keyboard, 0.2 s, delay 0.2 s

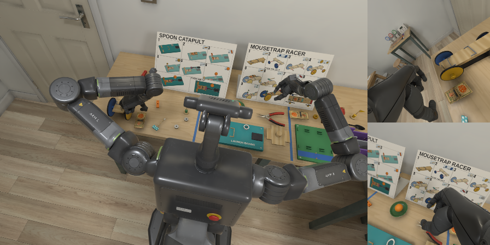R 445 816 709, -40 91 8, 20 0 98, 19, tips 15 23 124, 15 71 126, 6 43 74, -10 41 66, -22 40 59. L -206 864 644, 0 100 0, 100 0 -8, 33, tips 15 -14 110, 15 -80 110, 6 -44 74, -10 -40 66, -22 -39 60. Base. Camera 1023, 2 83 56, 100 -2 0

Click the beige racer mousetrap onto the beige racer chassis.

R> x1 L> a2 f26 w1
